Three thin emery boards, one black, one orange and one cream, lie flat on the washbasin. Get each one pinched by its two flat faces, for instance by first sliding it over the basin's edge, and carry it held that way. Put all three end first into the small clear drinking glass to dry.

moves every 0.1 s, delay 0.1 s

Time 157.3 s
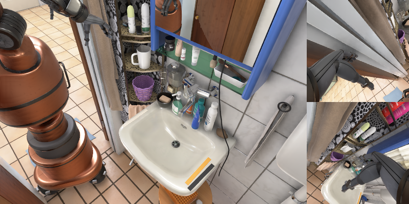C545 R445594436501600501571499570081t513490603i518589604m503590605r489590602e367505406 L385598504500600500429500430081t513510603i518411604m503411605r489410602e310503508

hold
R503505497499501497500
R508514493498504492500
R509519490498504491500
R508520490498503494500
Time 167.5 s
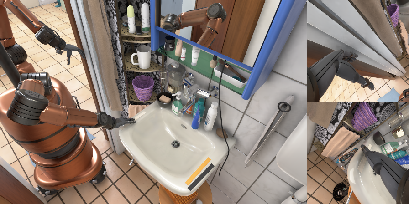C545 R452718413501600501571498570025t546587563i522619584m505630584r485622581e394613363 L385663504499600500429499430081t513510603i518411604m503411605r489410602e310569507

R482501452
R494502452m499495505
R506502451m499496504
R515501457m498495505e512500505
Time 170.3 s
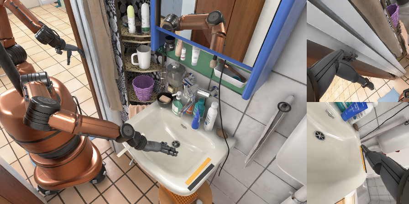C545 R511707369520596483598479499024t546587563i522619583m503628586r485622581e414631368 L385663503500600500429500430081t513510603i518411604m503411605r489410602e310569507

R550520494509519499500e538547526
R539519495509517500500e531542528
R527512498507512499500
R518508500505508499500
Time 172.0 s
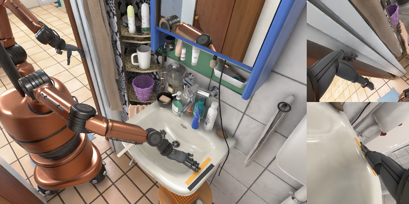C545 R532719369517598494592482465024t546587563i522619583m503628586r485622581e428650380 L385663504499600500429499430081t513510603i518411604m503411605r489410602e310569507

R500505500
R500506501
R500506500
R499506500
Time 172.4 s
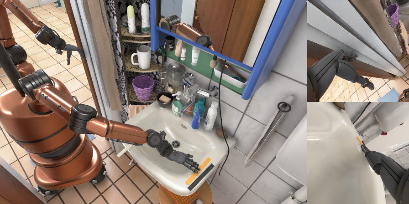C545 R532721369517598494592482465025t546587563i522619583m503630584r485622581e429652381 L385663504500600500429499430081t513510603i518411604m503411605r489410602e310569507

R500500500
Rm501498502r500499500
Rm501498503r500500499
hold
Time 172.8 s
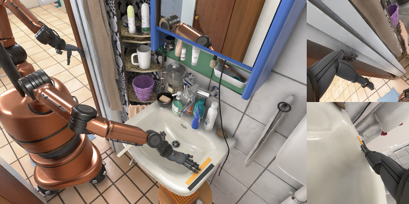C545 R532721369517598494592482465025t546587563i522619583m504630584r485622582e429652381 L385663504499600500429499430081t513510603i518411604m503411605r489410602e310569507

Rr500500499
Rm500497503
R499500500m500498503
R494501496m500497503
R488502491r499501498
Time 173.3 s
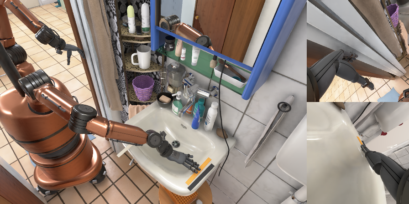C545 R532721368517598494592482465025t546587563i522619583m504630585r486621583e428652380 L385663504499600500429499430081t513510603i518411604m503411605r489410602e310569507

R478502481m500497503r499501497
R468503472r499501497
R461502469r499501497
R457502472m499497504r499501496
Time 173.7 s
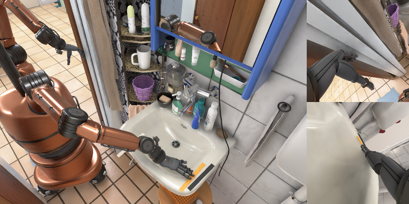C545 R520721358518598493592481466025t546587563i522620583m504630584r486621583e419647370 L385663504499600500429499430081t513510603i518411604m503411605r489410602e310569507

R454503484
R453503501r499502495
R457501513m499495505r499500500
R464501519m499495506r500501501
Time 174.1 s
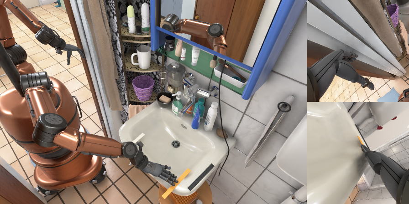C545 R501722356518598493592481465025t546587563i522620583m503630584r485623579e403642359 L385663503499600500429499430081t513510603i518411604m503411605r489410602e310569507

R472501519i500502497m500495505
R481501515502500501500i500502498m500495505r501499502
R489498509
R495493504m501495506
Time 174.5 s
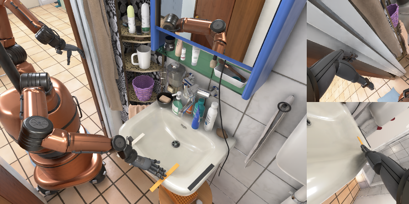C545 R493721362518598494592481465025t546587563i522621581m503629585r485622581e396641355 L385663504499600500429499430081t513510603i518411604m503411605r489410602e310569507

R498485501i500501498
R499478500500500501500i500500499m501498502
R500481500i500499501m500502497
R500491500m500504496
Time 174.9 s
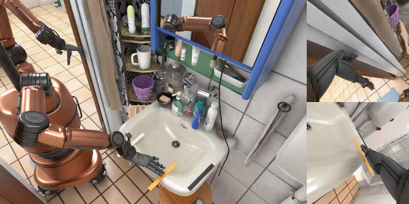C545 R492714362517598494592482465023t546587563i523621580m504625589r485622582e396633356 L385663504500600500429500430081t513510603i518411604m503411605r489410602e310569507

hold
hold
R512496500500498500500m500500499
R526492499501497501500m500501498e520497510
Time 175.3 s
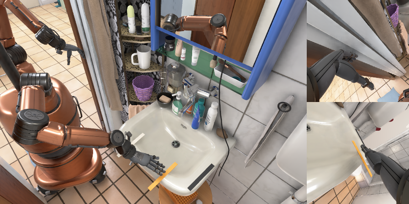C545 R494713362517598495592482466025t546587563i522621581m504629586r485622582e397633357 L385663503500600500429500430081t513510603i518411604m503411605r489410602e310569507

R542493497502497501500m500500499
R554496494
R560499493500500499500
R560504494500502499500
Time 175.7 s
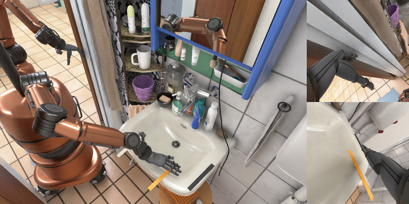C545 R515711360516599497593484468025t546587563i522621581m504629585r485622582e415635367 L385663503500600500429500430081t513510603i518411604m503411605r489410602e310569507

R551509497499504499500
R540512500498504499500
R527512503498503500500
R516510504498503500500
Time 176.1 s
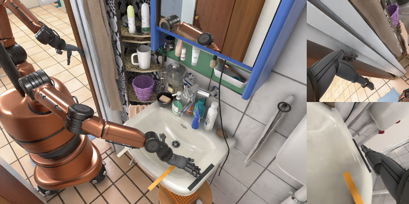C545 R533715361516599496592483464025t546587563i522621581m504629585r485622582e429652381 L385663504500600500429500430081t513510603i518411604m503411605r489410602e310569507

R508506502
hold
hold
hold
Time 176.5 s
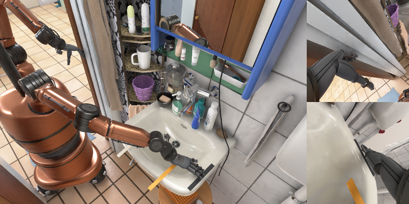C545 R535717361517598494591482462025t546587563i522621581m504629585r485622582e431655385 L385663503500600500429500430081t513510603i518411604m503411605r489410602e310569507

hold
hold
R499502501
R499504502
R499505502
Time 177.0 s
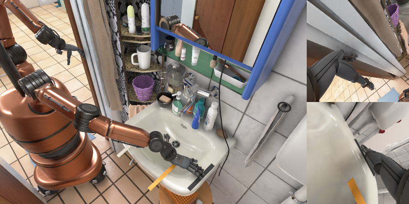C545 R535718361517598494591482462025t546587563i522621581m504629585r485622582e431655384 L385663504499600500429499430081t513510603i518411604m503411605r489410602e310569507

R499505503
R499505502
R499505500
R499505500
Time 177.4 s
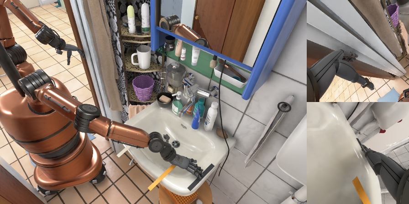C545 R535720362517598494591482462025t546587563i522621581m504629585r485622582e431656385 L385663504499600500429499430081t513510603i518411604m503411605r489410602e310569507

R500506500
R500506500m500499501
R500506500m500499502
R500499500m500499502r500499501
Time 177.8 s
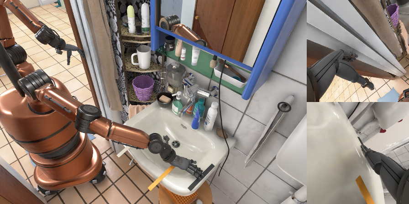C545 R535722362518598494591481462026t546587563i522621581m504631582r485623581e432658386 L385663504500600500429500430081t513510603i518411604m503411605r489410602e310569507

hold
Rm500497504
hold
hold
Rm500498502
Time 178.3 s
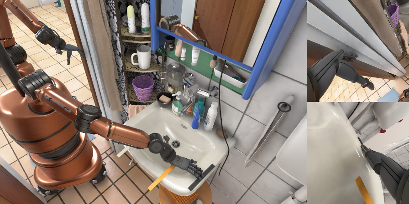C545 R535721362517598494591482462026t546587563i522621581m504630584r485622582e431657385 L385663504500600500429499430081t513510603i518411604m503411605r489410602e310569507

R497501499
R492501497
R484502494m500496505
R474502489
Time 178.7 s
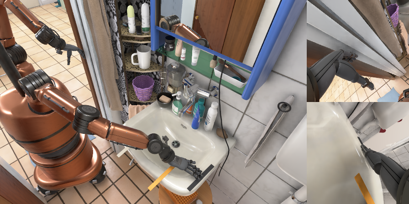C545 R532722361517598493591482463026t546587563i522621581m504631583r485622581e429654381 L385663504499600500429499430081t513510603i518411604m503411605r489410602e310569507

R466502486m500495506
R463502485501500501500m500496505e470484468
R464502486m499496504
R467502490
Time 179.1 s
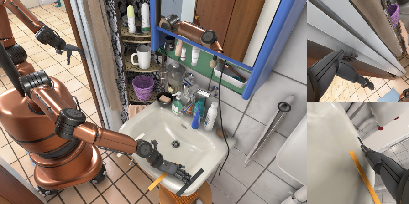C545 R518722354518598493591481463026t546587563i522621581m505631583r486622581e417647368 L385663504499600500429499430081t513510603i518411604m503411605r489410602e310569507

R471502496r499499501
R477502500m499494506
R485500502
R492496502m499494507r500499502
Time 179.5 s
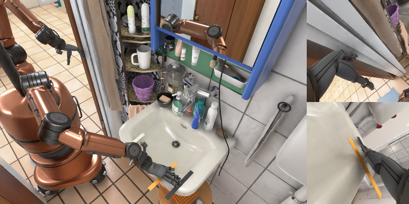C545 R508721353518598493591481463025t546587563i522621581m504630584r485622582e409644362 L385663504500600500429499430081t513510603i518411604m503411605r489410602e310569507

R497488501m499494507r500500501
R500474500
R500465500m499500500r500501499
R500466500m500504496r500502498
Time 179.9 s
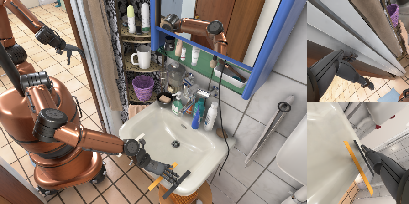C545 R508712353517598494591482462023t546587563i522621581m503624591r485622582e408635363 L385663503499600500429499430081t513510603i518411604m503411605r489410602e310569507

R500475501m501504495
R500486500m501503497
hold
Rm500501499
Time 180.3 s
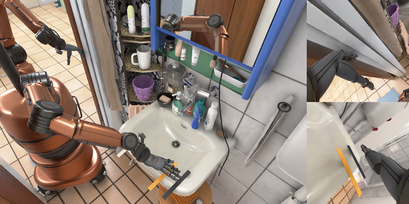C545 R507705353517598494591482463025t546587563i522621581m504629586r485623581e407629364 L385663504499600500429499430081t513510603i518411604m503411605r489410602e310569507

hold
Rt501500500
Rt512490506i500495506m500497503r501496504
Rt519467520i499487512m501487511r502470518
Rt508442535i498475520m501473517r504430511
R500499500t476425537i498475517m502469516r506418476
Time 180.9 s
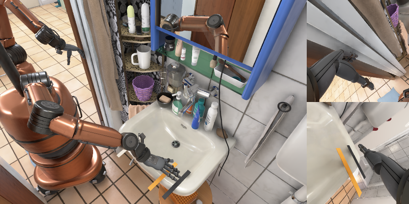C545 R508705353517598494591482463034t561570574i522612590m504621593r486605596e407629364 L385663504499600500429499430081t513510603i518411604m503411605r489410602e310569507

Rt451430523m501474509r505443458
Rt459454509i499490505
Rt474476499
Rm500498500r500499494
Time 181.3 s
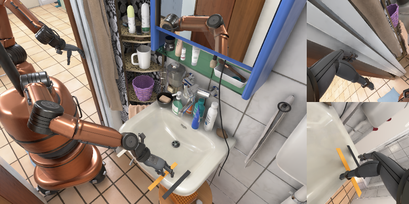C545 R508705353517598494591482463081t521495605i520591604m505591605r491534560e407629364 L385663504499600500429499430081t513510603i518411604m503411605r489410602e310569507

R500499500502501500500t494508500i500492501m500491500r500500496
R499497498507506500500t497513501i500485501m500487500
R497494496513511500500i500486501m500488500
R494492494519517500500i500488500m500488500
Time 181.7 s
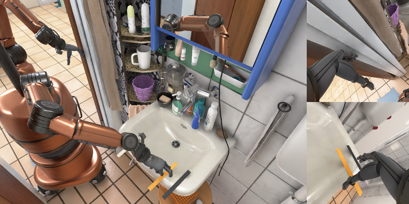C545 R507704353516599500589486456068t513499605i520579605m505581605r491533556e407628364 L385663504499600500429499430081t513510603i518411604m503411605r489410602e310569507

R492492493522523501500t500503499i500488500m500488500
R491492493523526501500t500502498i500489500m500488500
R490494494522527500500t500507499i500493500m500489500
R489495495521528500500t499510500i500495500m500495500
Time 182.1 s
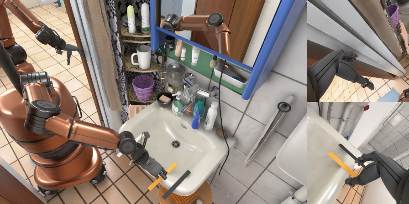C545 R504701351520594526568506427048t513506605i520565605m505567605r492533556e404628362 L385663504499600500429499430081t513510603i518411604m503411605r489410602e310569507

R488496495519529500500t499511500m500496500
R488497496517529500500t500504499i500496499m500497499
R488498496516530500500t500500499i500499500m500499500e498490502
R487499497514531499500t501505499i500497499m500497499e499486504
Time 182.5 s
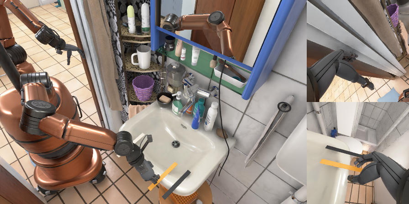C545 R499699350535585540532530410033t513515604i520560605m505561605r492533556e402625362 L385663503499600500429499430081t513510603i518411604m503411605r489410602e310569507

R486500498512532498500t501517497i499492499m500493498r500500498e499486504
R485502498511533498500t500501500i500501500m500500501r500501500e499486505
R486503498510533497500t500498501i500503501m500502501
R487504499508533495500r500500501
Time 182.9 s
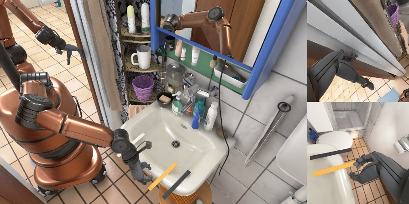C545 R494700348555577533488546412023t513523603i519557605m505558605r491534555e402619364 L385663503500600500429500430081t513510603i518411604m503411605r489410602e310569507

R487506500507534494500
R487507501506534492500
R487509501505533490500
R489510500504532488500e500502499
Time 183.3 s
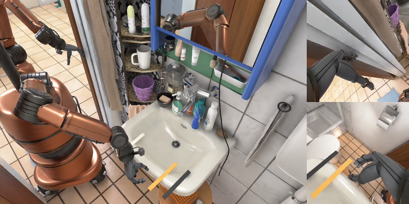C545 R489702347573568508454557432030t513518604i520560606m505560605r492534556e402615366 L385663504499600500429499430081t513510603i518411604m503411605r489410602e310569507

R490511501504531485500
R491512501504528482500
R493513501505525480500
R495515500507523476500
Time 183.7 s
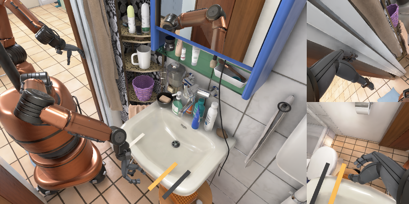C545 R485707346584550477445573459030t513518604i520560606m505560605r492534556e402619364 L385663504499600500429499430081t513510603i518411604m503411605r489410602e310569507

R498515499509520473500
R501516499511514471500
R504514499513508470500
R505511498513504474500e470543482
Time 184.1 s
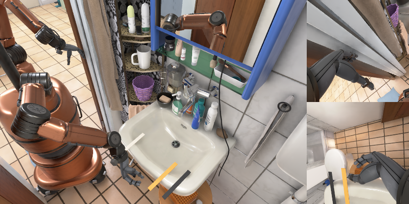C545 R485713345589520460471594483030t513518604i520561606m505560605r492534556e392636354 L385663504499600500429499430081t513510603i518411604m503411605r489410602e310569507

R504507498511501480500e476534489
R504505499508499485500e479528492
R502503498506498490500
hold
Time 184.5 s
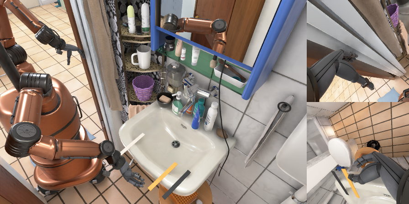C545 R487715345592501460498600499030t513518604i520561606m505560605r492534556e384648351 L385663504500600500429500430081t513510603i518411604m503411605r489410602e310568507

R500501500
hold
hold
hold
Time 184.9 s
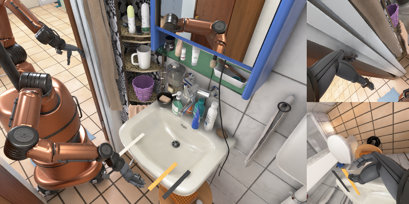C545 R487716345592500461500600500030t513518604i520561606m505560605r492534556e383649351 L385663503499600500429499430081t513510603i518411604m503411605r489410602e310569507

hold
R500500501
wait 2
R503500499t500503500i500497500m500498500
R507500498t500506500i500494500m500495500
R511500496
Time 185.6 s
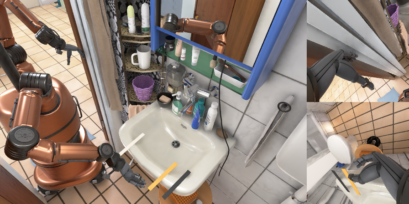C545 R489716344592500461500600500026t513520604i520558606m505559605r492534556e384649351 L385663504500600500429500430081t513510603i518411604m503411605r489410602e310569507

R513500495t500505500i500494500m500495500
R514500494t500504500i500494500m500495500
R514500494t500504500i500494500m500495500
R511499495t499504500i500494500m500495500
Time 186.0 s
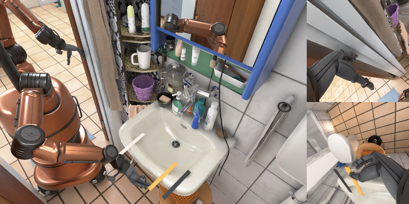C545 R495716342592500461500600500013t513526604i520551606m505552605r492534556e389650352 L385663503500600500429500430081t513510603i518411604m503411605r489410602e310569507

R508499496t499504500i500494500m500495500
R505500498t500504500i500494500m500495500
R502500499t500505500i500494499m500495500
Rt500505500m500495500
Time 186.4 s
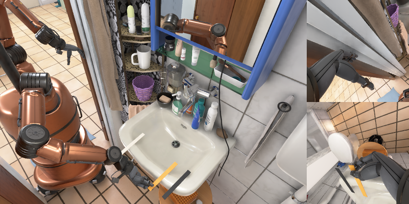C545 R497716341592500461500600500002t513530605i520544606m505546605r492534556e391650353 L385663504499600500429499430081t513510603i518411604m503411605r489410602e310569507

Rt500505500m500495500
Rt501512495i498494497m500495497r500500499
Rt503523488i496487494m499491493r500500497
Rt505532481i495482491m499486490
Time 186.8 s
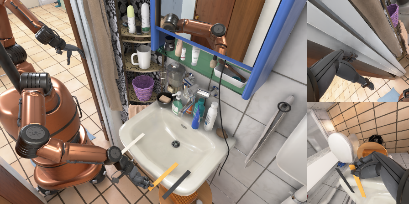C545 R497716341592500461500600500000t513533604i519543605m505543605r492534554e391650353 L385663504499600500429499430081t513510603i518411604m503411605r489410602e310569507

R500500500t505530482m499487491
R500499500t505529483r500500498 L500499500
R500494500r500500498e501494500 L500494500e499495500
R500486500r500500498e500486500 L500486500e500487500
